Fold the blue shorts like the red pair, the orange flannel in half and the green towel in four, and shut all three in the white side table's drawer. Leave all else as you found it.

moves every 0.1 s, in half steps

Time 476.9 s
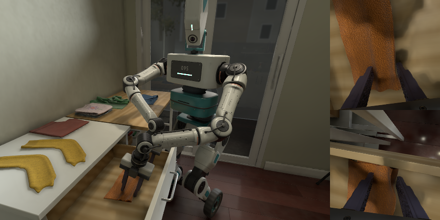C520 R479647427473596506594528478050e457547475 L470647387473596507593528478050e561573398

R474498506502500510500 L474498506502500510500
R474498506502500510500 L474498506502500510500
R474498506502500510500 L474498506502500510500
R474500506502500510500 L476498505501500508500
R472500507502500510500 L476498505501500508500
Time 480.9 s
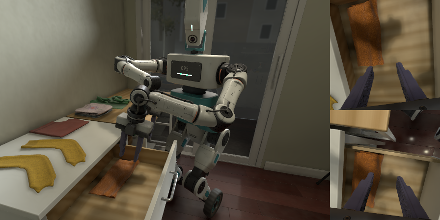C520 R481600428484599504596516478050e445520484 L472602387480598505595521478050e558556388

R508440510499500492500 L523444498500500496500
R508450510500500494500 L523450498e505472485
R507460512500500494500 L525458497500496496500e512468482
R506468515500498494500 L526464496500488496500e513464480
R502472516500496496500 L528468495500482496500e518466480
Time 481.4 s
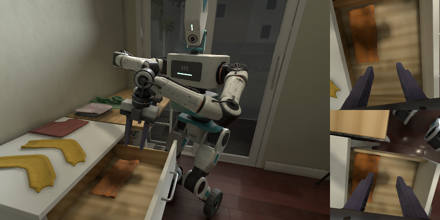C520 R484585431492600502597509478050e442514488 L479587386483598504597517482050e560548384

R501476519501494497500 L534470493500478496500e522470480
R496476523499494498500 L538470494502476495500e529470480
R493476526499492498500 L541470495502476495500e531464479
R490478530501492497500 L546470492502476495500e537460479
R489480532501494497500 L550472491502476495500e543454479
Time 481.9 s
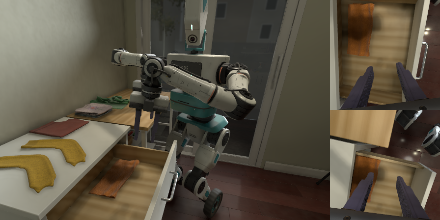C520 R482578438494600501599506484050e438511495 L490579384487599501599513504050e568539378

R485480534501494497500 L555474491502476495500e550454480
R483480539501494497500 L558476490502476495500e554456483
R479482540499494498500 L562476488502476495500e555462487
R478482543500494500500 L564478488502476495500e557468491
R475484546502494499500 L568480486502476495500e555474493
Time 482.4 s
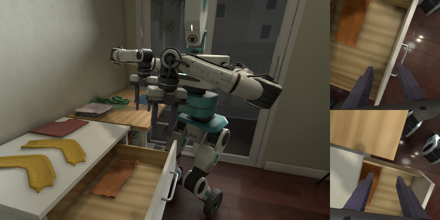C520 R478573449495600500599505490050e433510507 L506572381491600500596509527050e583528373

R473486547501492497500e481496557 L572482487502476495500e557482497
R470488550501492497500 L576482485502476493500
R467488554501494497500 L578482484502476493500
R466492556501494497500 L582488485502476495500
R464492557501494497500 L584488484502476495500
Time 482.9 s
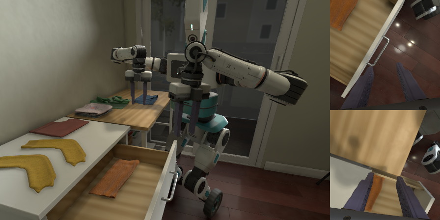C520 R470570463498600500600502497050e429510525 L527568376495600500588504548050e601525373

R463492560501494497500 L588492483502476495500
R461494560502494499500 L588494483502478493500
R466498554502494499500 L576496485500482496500
R474500543 L560498489500484496500
R481500529500498500500 L542500492500488496500
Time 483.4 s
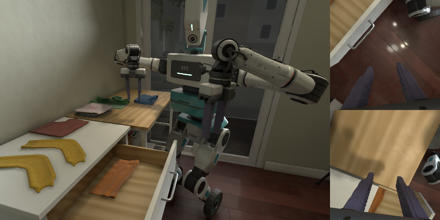C520 R461568478500600500600500502050e428514544 L548566372499600500577501564050e619525378

R487500516500498500500e504504516 L526500494501494497500e523482510
R494500507e503494512 L512500497
R499500503e501496504
hold
hold
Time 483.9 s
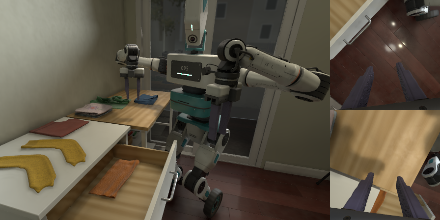C520 R459568480500600500600500503050e429514548 L551566371500600500575500566050e622523379

B499500499
B496500491
B491500476
L498500501 B484501459
B479501446
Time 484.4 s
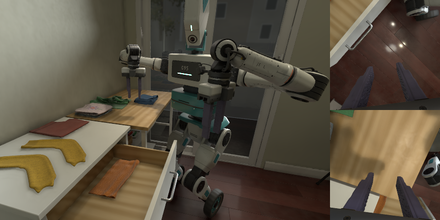C520 R460568489500600500600500496050e435514559 L545566374500600501579500561050e616523377

R501500504 B475501437
L498500501 B473501433
B474502434
B477502440
B481501450
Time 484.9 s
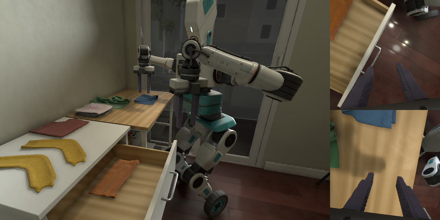C520 R471568522499600500596500472050e463514596 L525566390500600500592500540050e595523375

B486500464
R499500498 L502500499 B492500481
hold
R499500496 L501500497
hold
